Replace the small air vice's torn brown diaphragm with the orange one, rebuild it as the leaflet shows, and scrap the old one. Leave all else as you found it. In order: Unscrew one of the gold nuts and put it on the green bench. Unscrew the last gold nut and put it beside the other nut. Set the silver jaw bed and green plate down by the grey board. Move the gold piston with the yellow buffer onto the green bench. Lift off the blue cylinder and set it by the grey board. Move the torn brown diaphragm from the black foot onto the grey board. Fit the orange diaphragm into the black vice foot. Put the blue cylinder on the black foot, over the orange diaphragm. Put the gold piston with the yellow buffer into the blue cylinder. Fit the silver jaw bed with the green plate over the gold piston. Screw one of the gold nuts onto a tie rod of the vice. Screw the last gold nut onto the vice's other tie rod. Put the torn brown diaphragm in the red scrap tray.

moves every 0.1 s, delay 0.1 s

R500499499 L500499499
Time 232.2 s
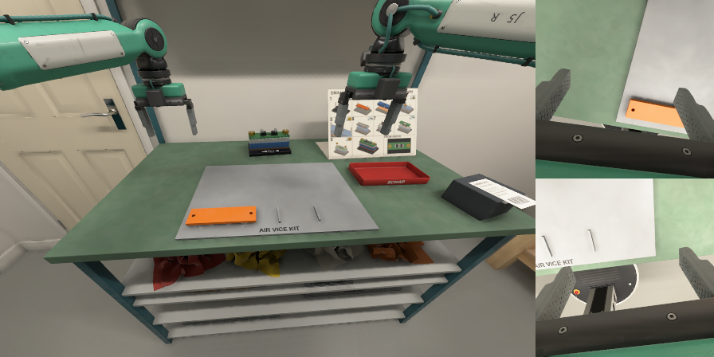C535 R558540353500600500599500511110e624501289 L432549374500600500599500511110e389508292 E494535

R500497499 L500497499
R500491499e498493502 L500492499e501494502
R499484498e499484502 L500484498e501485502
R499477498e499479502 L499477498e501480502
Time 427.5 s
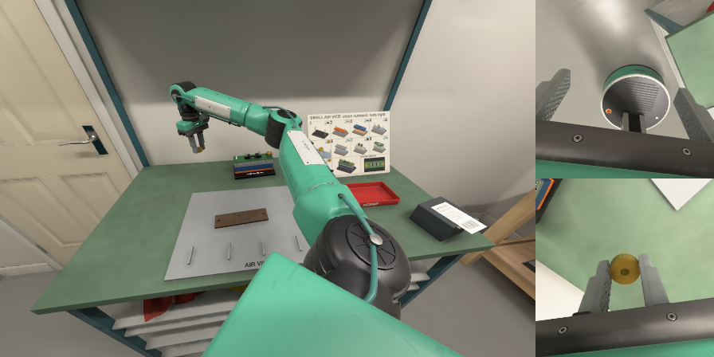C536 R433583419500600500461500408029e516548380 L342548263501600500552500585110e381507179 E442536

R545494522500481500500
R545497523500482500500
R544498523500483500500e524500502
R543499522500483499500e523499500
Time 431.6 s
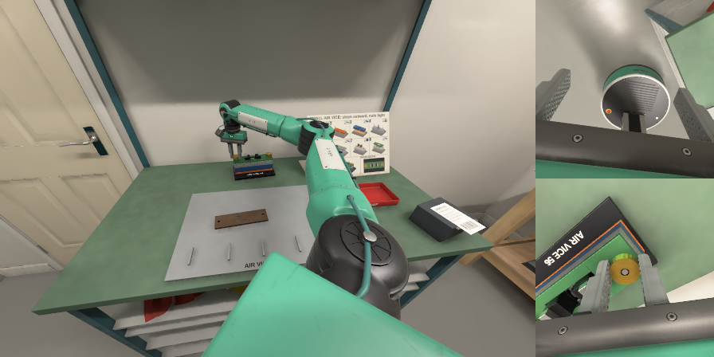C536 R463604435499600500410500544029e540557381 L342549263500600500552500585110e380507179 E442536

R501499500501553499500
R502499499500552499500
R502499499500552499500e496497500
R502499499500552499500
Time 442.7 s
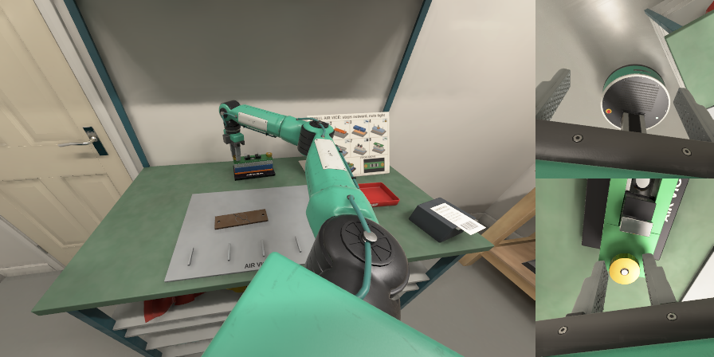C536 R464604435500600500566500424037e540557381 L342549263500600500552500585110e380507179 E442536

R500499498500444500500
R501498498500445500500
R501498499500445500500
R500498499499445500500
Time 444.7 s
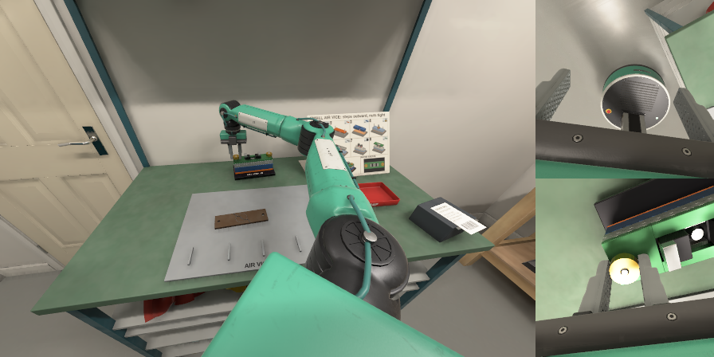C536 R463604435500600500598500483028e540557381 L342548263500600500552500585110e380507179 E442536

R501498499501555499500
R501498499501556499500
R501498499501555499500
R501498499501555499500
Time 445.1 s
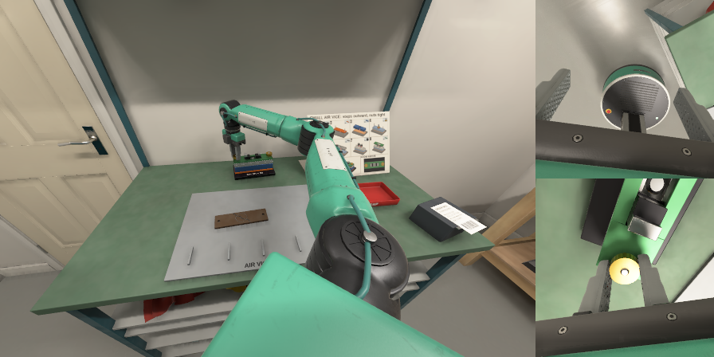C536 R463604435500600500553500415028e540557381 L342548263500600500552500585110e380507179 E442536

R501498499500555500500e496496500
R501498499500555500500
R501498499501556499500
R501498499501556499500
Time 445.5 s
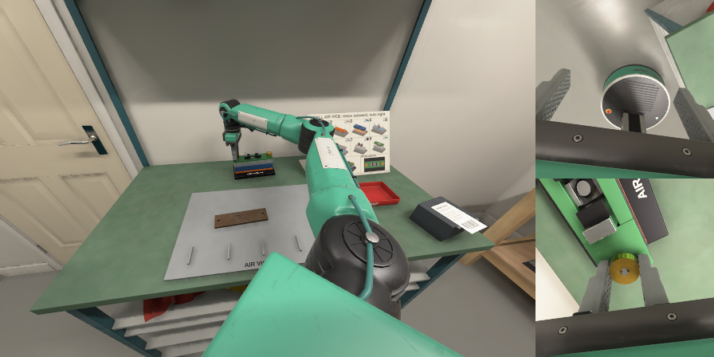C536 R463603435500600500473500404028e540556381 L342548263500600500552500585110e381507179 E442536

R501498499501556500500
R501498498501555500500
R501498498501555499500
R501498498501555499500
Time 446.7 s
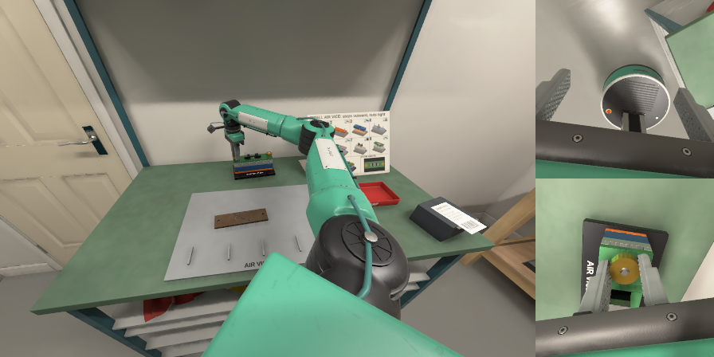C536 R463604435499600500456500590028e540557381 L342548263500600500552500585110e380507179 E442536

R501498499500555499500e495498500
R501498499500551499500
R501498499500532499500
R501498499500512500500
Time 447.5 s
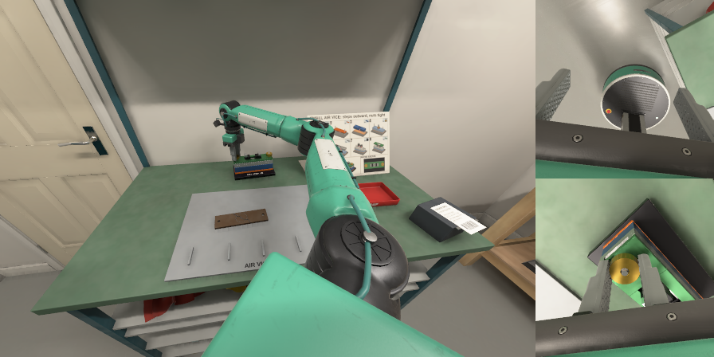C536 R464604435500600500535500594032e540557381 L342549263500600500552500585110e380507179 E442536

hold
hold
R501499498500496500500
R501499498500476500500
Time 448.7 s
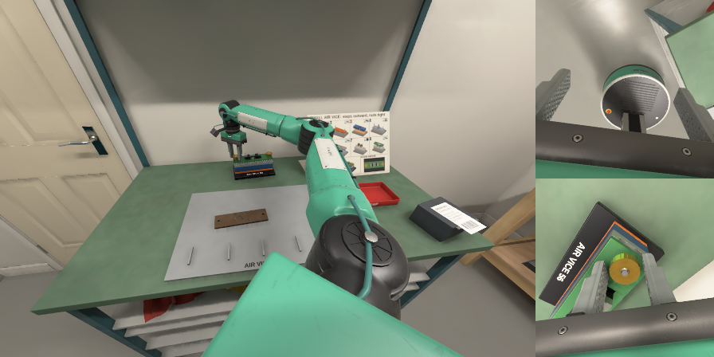C536 R463604435500600500409500541037e539556381 L342548263500600500552500585110e380507179 E442536

R501499499499445500500
R500499498500444501500
R500498498500445501500e498498500
R501498498500445500500
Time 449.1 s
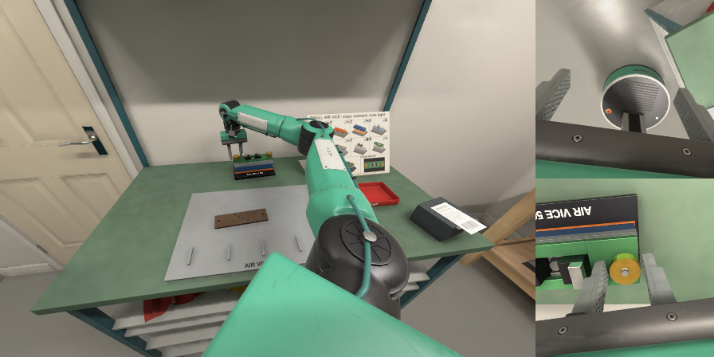C536 R464604435500600500413500451037e540557381 L342548263500600500552500585110e380507179 E442536

R500498499500445500500
R500499499500445500500
R500499499500445500500
R501499498499445500500
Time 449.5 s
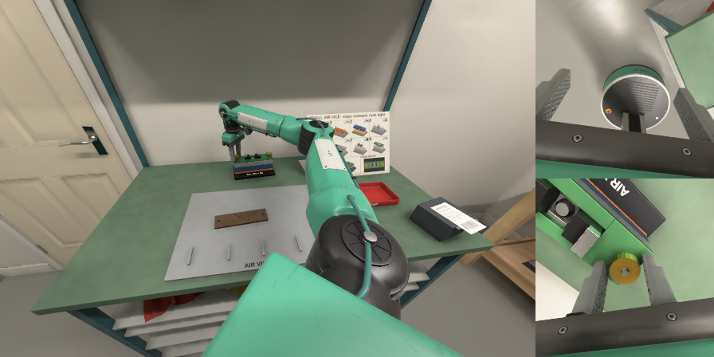C536 R463604435500600500478500402037e540557381 L342548263500600500552500585110e380507179 E442536

R501498498499445500500
R500498499500445500500e498497499
R500498499500445500500
R501498498499445500500
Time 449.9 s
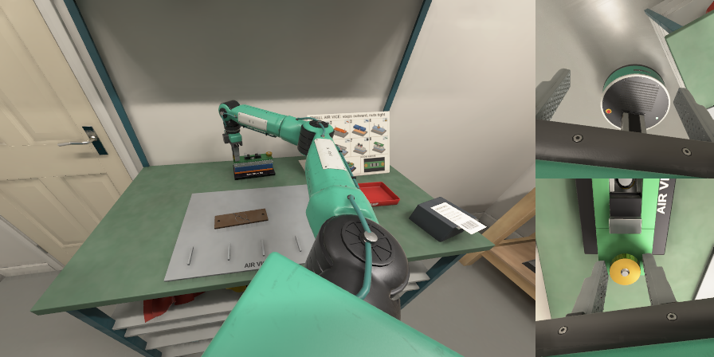C536 R463604435500600500558500418037e539556381 L342548263500600500552500585110e380507179 E442536

R501499498499445500500
R500499499500445501500
R500498499500445500500
R501498498500445500500
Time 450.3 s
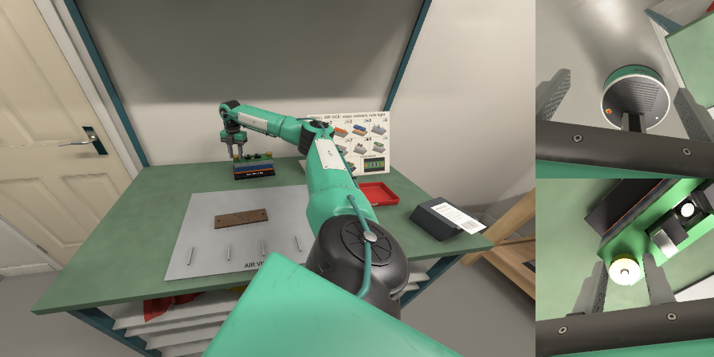C536 R464604435500600500599500488037e540557381 L342548263500600500552500585110e380507179 E442536

R500498498500445500500e497498500
R500499499500445500500
R500498499499449500500
R501499499499468500500
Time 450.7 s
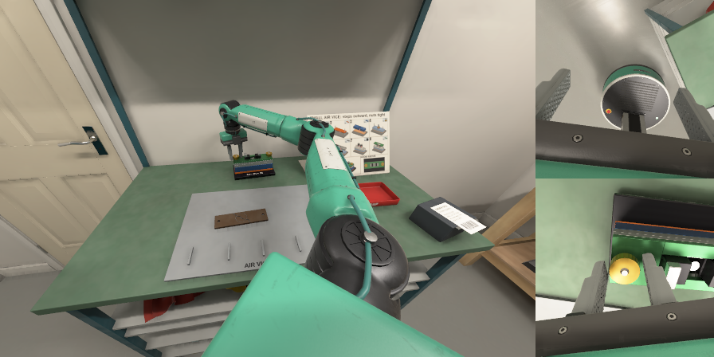C536 R463604435500600500577500564037e539557381 L342548263500600500552500585110e380507179 E442536

R501499498500489500500
hold
R500498498501500500463
hold
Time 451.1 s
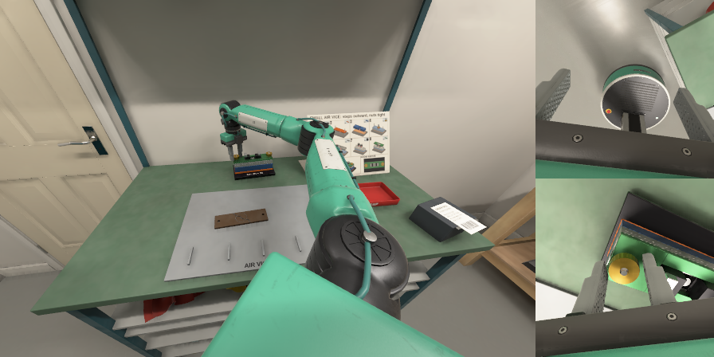C536 R463604435500600500570500572034e540557381 L342548263500600500552500585110e380507179 E442536

hold
hold
R501498499500504500500
R501498499500523500500
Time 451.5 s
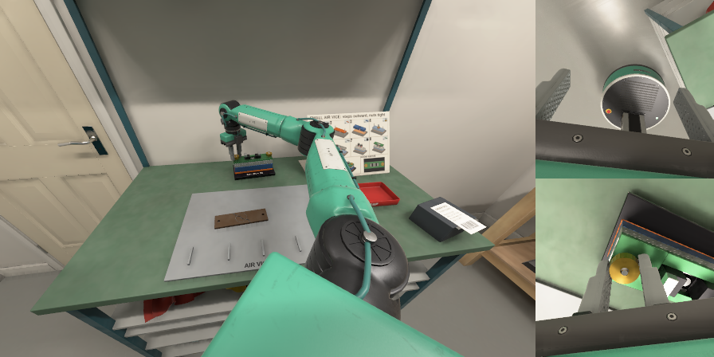C536 R463604435500600500571500570029e540557381 L342548263500600500552500585110e380507179 E442536

R500499499500544500500
R500499499500554500500
R501499499500555500500e495497501
R501499499501555500500
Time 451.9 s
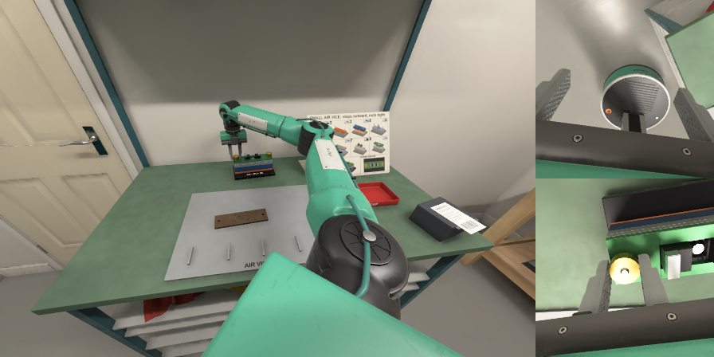C536 R463604435500600500600500504029e540557381 L342549263500600500552500585110e380507179 E442536

R501498499501556500500
R501498499500556500500
R501498499500555500500
R501498499501555499500
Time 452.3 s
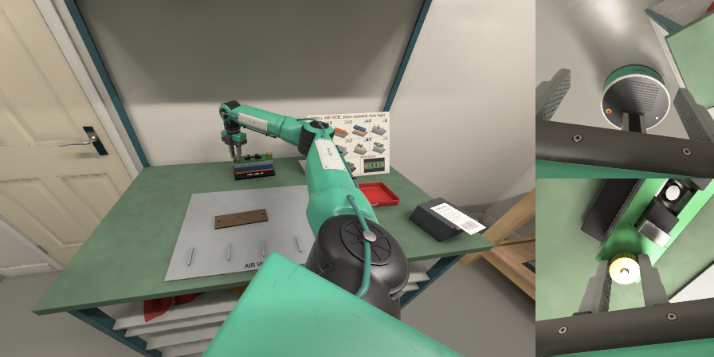C536 R463605435499600500570500428029e540558381 L342549263500600500552500585110e380507179 E442536

R501499499501555499500
R501499499500555500500e496496500
R501499499500556500500
R501499499501555499500
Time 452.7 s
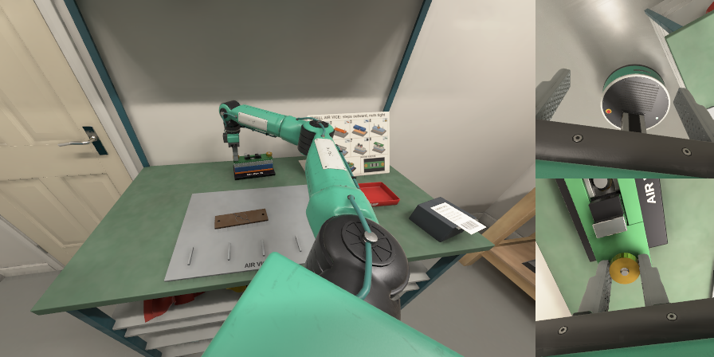C536 R463604435500600500493500400029e540556381 L342548263500600500552500585110e380507179 E442536

R501499499501555499500
R501499498501555500500
R501499498501555500500
R501499498501556499500
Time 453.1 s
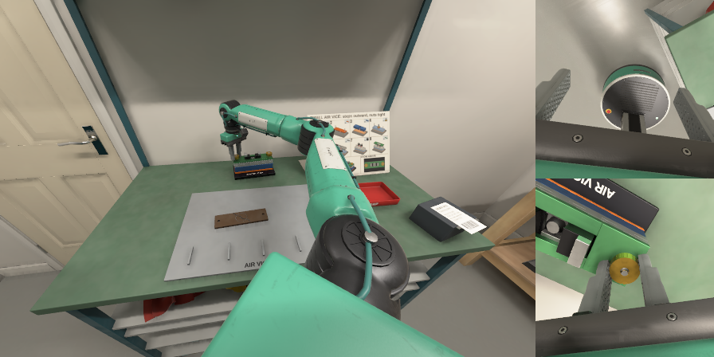C536 R463604435499600500422499438029e540557381 L342548263500600500552500585110e381507179 E442536

R501498498500556499500
R501498498500555499500
R501498498501555499500e496496500
R501499498501555499500
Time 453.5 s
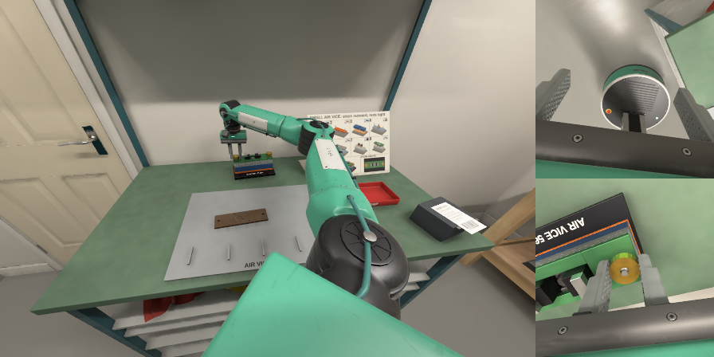C536 R463604435499600500401499517029e540556381 L342548263500600500552500585110e380507179 E442536

R501499498500555499500
R501499498500554499500
R501499498500555499500
R501499498500556499500
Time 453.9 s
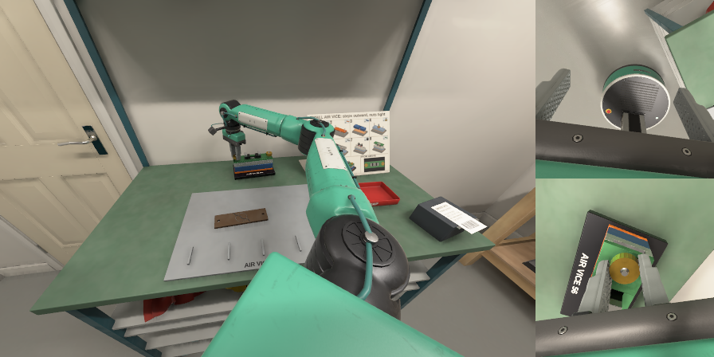C536 R463604435500600500447500585029e540556381 L342548263500600500552500585110e380507179 E442536

R501499498500555500500
R500499498500555500500
R500499499500552500500e494497501
R500499499500533500500
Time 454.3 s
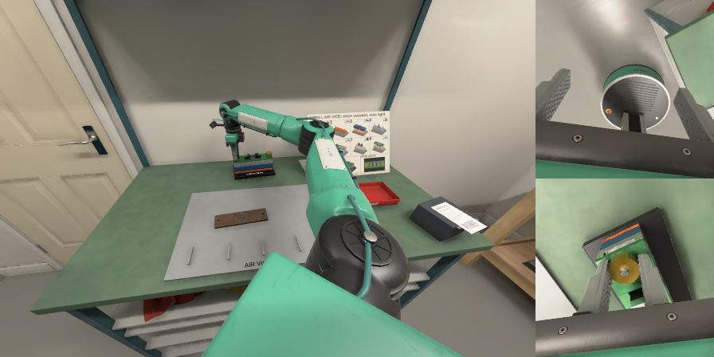C536 R463604435500600500525500597029e540557381 L342548263500600500552500585110e380507179 E442536

hold
hold
hold
R501498499500500500510
R501498499500500500508
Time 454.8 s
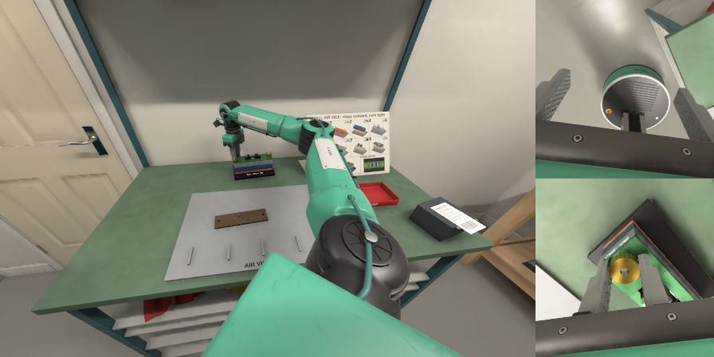C536 R463605435500600500534500594029e540557381 L342548263500600500552500585110e380507179 E442536

hold
R500498498
R500498498500496500500
R500499498500477500500
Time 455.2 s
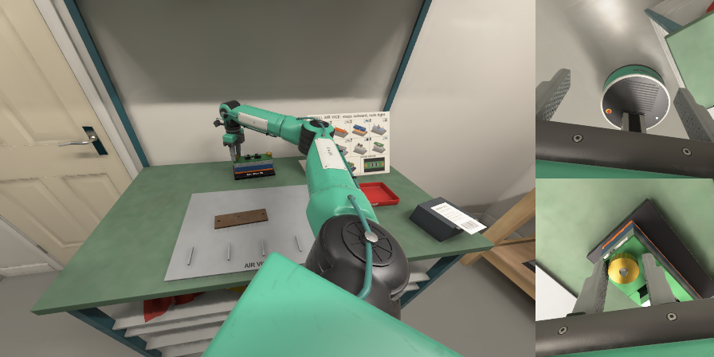C536 R464604435500600500534500594037e540556381 L342548263500600500552500585110e380507179 E442536

R500499498500456500500
R500499499500447500500
R501498499500445500500
R501498498500445500500
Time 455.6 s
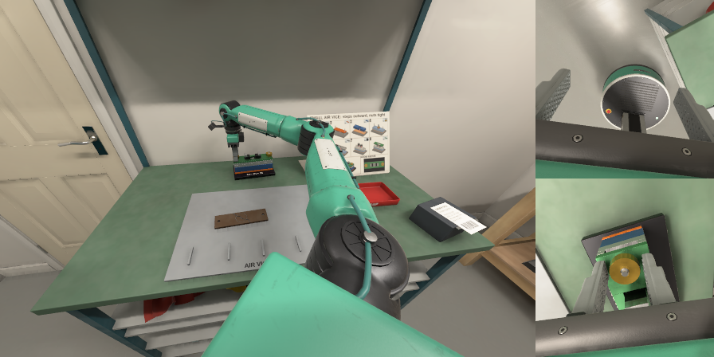C536 R463605435500600500470500595037e539557381 L342548263500600500552500585110e380507179 E442536

R501499498500445500500
R500499499500445500500e496498500
R500498499500445500500
R500498498500445500500
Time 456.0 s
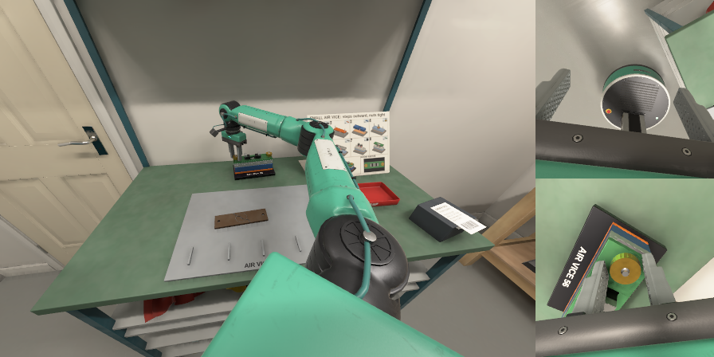C536 R463605435500600500409500542037e539557381 L342548263500600500552500585110e380507179 E442536

R501499498500444500500
R501498499500445500500
R500498499499445500500
R500499498499445500500e496499500
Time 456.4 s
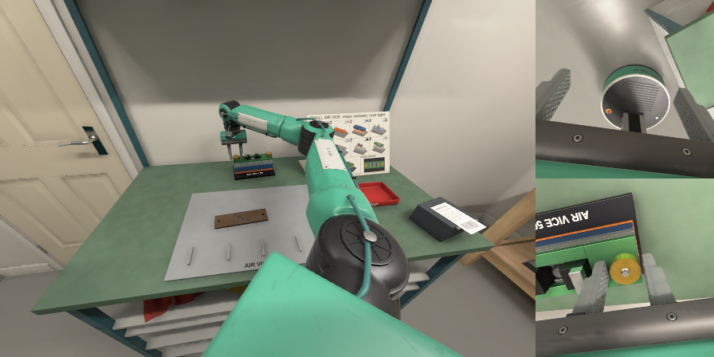C536 R464604435500600500408500460037e539557381 L342548263500600500552500585110e380507179 E442536

R500499498500445501500
R501498499500445501500
R501498499500445500500
R500498498500445500500
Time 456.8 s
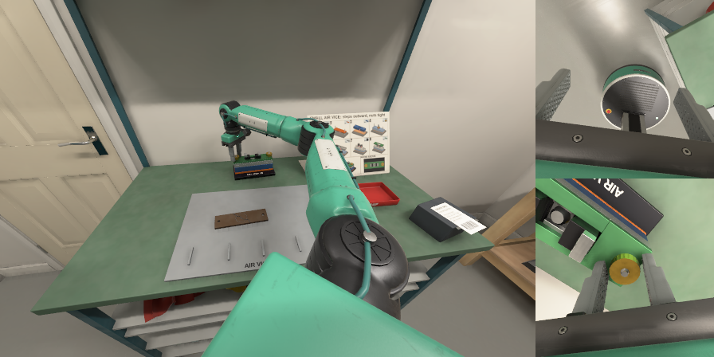C536 R464605435500600500458500409037e540557381 L342549263500600500552500585110e380507179 E442536

R500498498500444500500e495498501
R501499499500445500500
R500498499499445500500
R500499498499445500500
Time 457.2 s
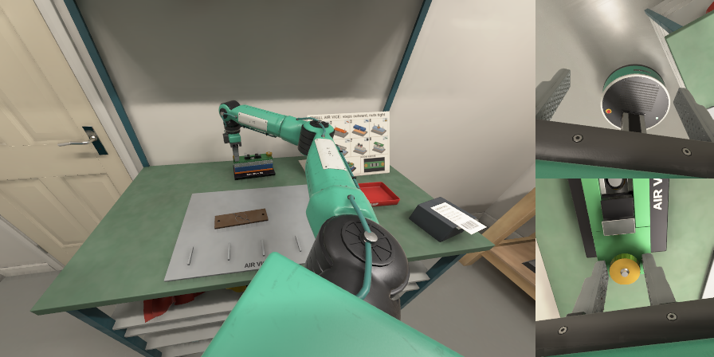C536 R464604435500600500549500413037e540557381 L342548263500600500552500585110e380507179 E442536

R500499498500445500500
R501499499500444500500
R501498499500445500500e495497501
R500498498500445500500
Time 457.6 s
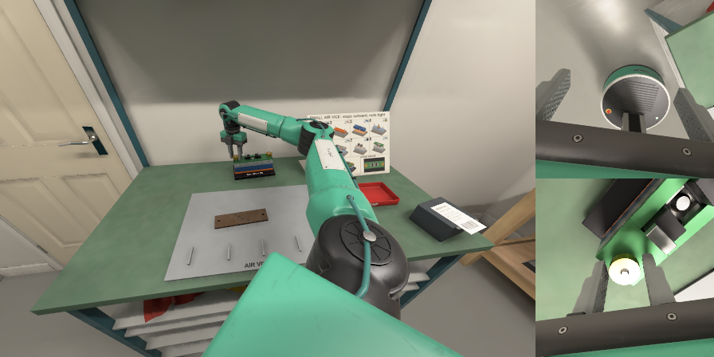C536 R464605435500600500598500478037e540557381 L342548263500600500552500585110e380507179 E442536

R500498498500445500500
R501499499499445500500
R501499499499448500500
R500498498500468500500
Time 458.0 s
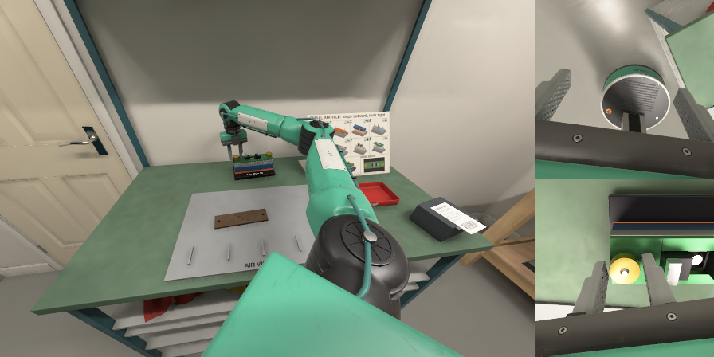C536 R464605435500600500587500549037e540557381 L342548263500600500552500585110e380507179 E442536

R500498498500489500500
hold
R501498499500500500463
hold
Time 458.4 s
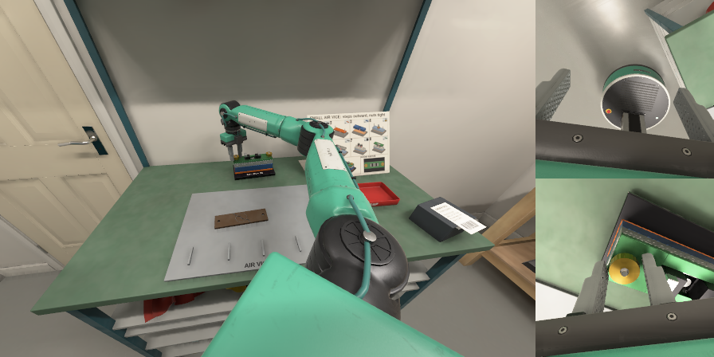C536 R463605435500600500570500572036e539557381 L342548263500600500552500585110e380507179 E442536

hold
hold
R500498499501504500500
R500499499501524500500
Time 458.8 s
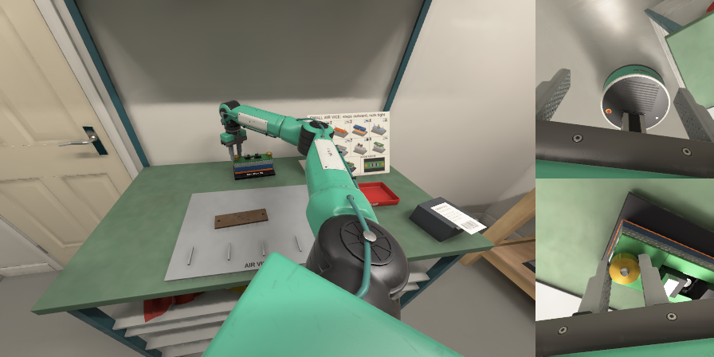C536 R464605435500600500570500571029e540557381 L342548263500600500552500585110e380507179 E442536

R500499499501544500500
R501499499501553500500e496497501
R501499499501555499500
R501499499501555499500
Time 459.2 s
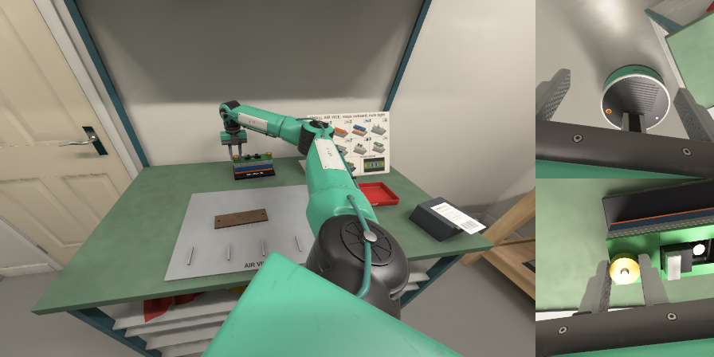C536 R463605435500600499600500504029e540557381 L342548263500600500552500585110e380507179 E442536

R501499499501555499500
R501499499501555499500
R501499499501555499500
R501499499500555499500
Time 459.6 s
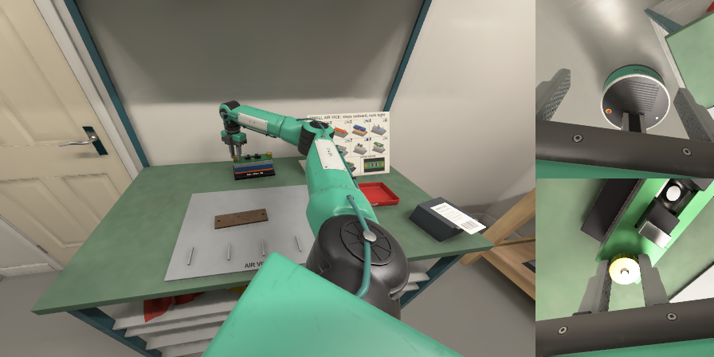C536 R463605435500600500570500428029e540558381 L342549263500600500552500585110e380507179 E442536

R501499499500555500500e495497501
R501499499501556500500
R501499499501556499500
R501499499500556499500
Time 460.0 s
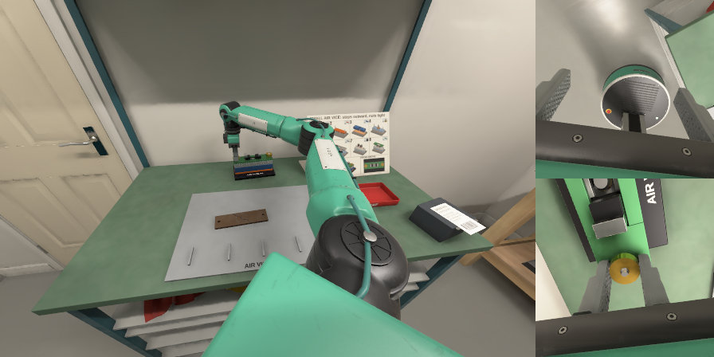C536 R463605435500600500493500400029e540557381 L342549263500600500552500585110e380507179 E442536

R501499499501555500500
R501499499501555500500
R501499498501555500500
R501499498501556499500e496497500
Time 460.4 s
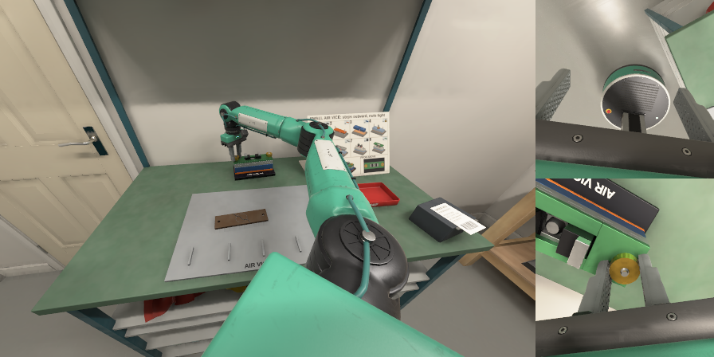C536 R463605435499600500422499438029e540558381 L342549263500600500552500585110e380507179 E442536

R501499498500555499500
R501498498501555499500
R501498498501556499500
R501499498500555499500
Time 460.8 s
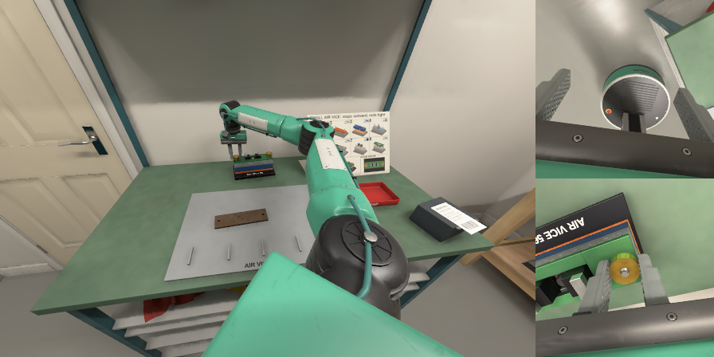C536 R463605435500600500400500506029e540557381 L342548263500600500552500585110e380507179 E442536

R501499498500555499500
R501499498500556499500
R501499498500555499500e495496500
R501499498500555499500
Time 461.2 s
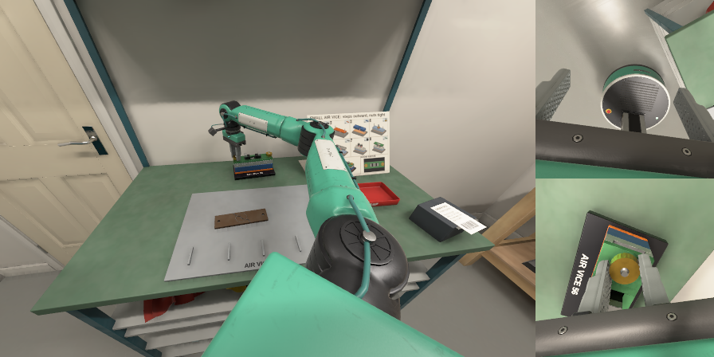C536 R463605435500600500446500584029e540557381 L342548263500600500552500585110e380507179 E442536

R501499498500556499500
R501499499500556500500
R501498499500552500500
R500498499500534500500
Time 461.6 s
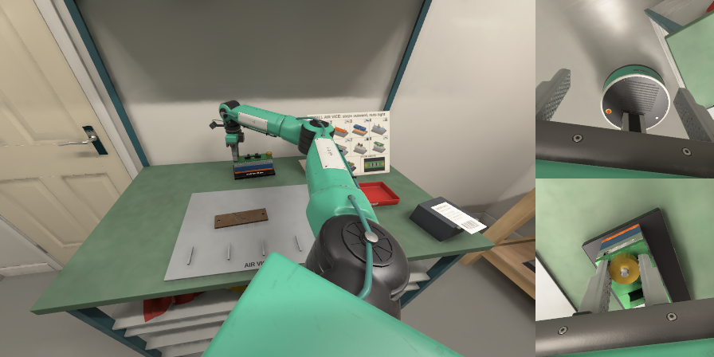C536 R464604435500600500523500597030e540557381 L342548263500600500552500585110e380507179 E442536

R500498499500513500500
hold
hold
R500499499500501500511
